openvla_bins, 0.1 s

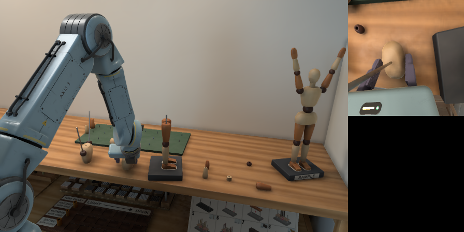R -147 162 1058, -1 57 82, 100 2 -1, 53. Camera 541, 2 -94 -34

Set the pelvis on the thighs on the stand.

127 129 128 128 128 128 187
